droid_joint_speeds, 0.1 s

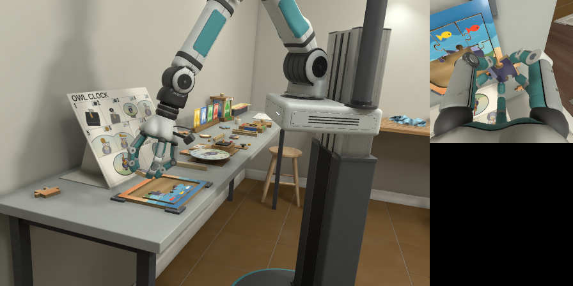R joints -31 34 115 0 12 30, 537 285 91, 28 17 -94, 96 -2 28, 53, tips 0 -29 147, 36 -12 147, 22 31 147, -22 30 147, -35 -11 147. Torso joints 720. Base. Camera 403 1184 388, -5 -97 -23, -100 3 6

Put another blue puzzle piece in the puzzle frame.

[0.02, -0.07, 0.15, -0.38, -0.02, 1.75, 0.76, 0.000, 0.000, 0.000, 0.000, 0.000, 0.000, 0.000, 0.000, 0.000, 0.000, 0.000, 0.000, 0.000, 0.000, 0.000, 0.000, 0.000, 0.000, 0.00]
